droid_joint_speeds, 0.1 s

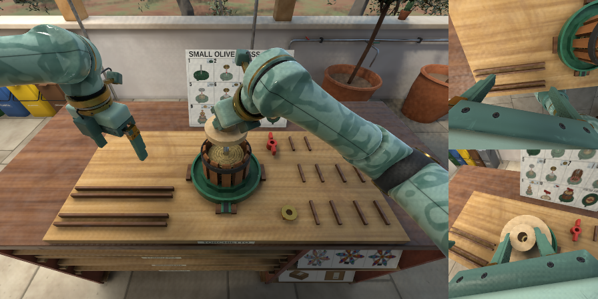R joints 69 19 -57 116 81 -116 83, 502 -6 254, 56 32 -77, 50 -87 0, 44. L joints 116 52 -109 112 131 -99 67, 443 244 219, 0 0 -100, -34 -94 0, 110. Torso joints 357. Base. Head 0 48. Camera 138 0 552, 67 0 -74, 0 -100 0

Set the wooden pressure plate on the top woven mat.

[-0.05, 0.02, -0.01, 0.02, -0.06, 0.04, -0.03, 0.69, 0.00, 0.00, 0.00, 0.00, 0.00, 0.00, 0.00, 0.00, 0.000, 0.000, 0.000, 0.00, 0.00, 0.00]
